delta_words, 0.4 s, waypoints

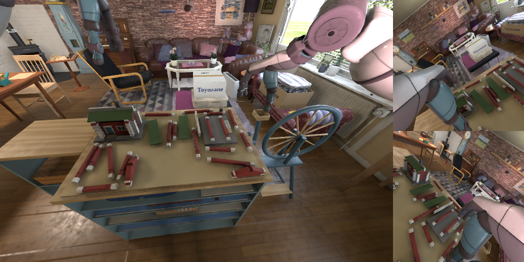R 209 242 443, 0 100 0, -47 0 88, 100, tips 22 -2 153, 30 118 155, 6 118 154. L -248 87 434, 0 100 0, 11 0 -99, 119, tips 22 14 152, 30 -130 154, 6 -130 154. Base. Head -6 42. Camera 1417, 0 67 74, 100 0 0

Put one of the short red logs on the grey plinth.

R left 92 down 18 away 28 ccw 17 close 32t500518500i500483500m500483500 L down 1 tipaway 0 B500500500
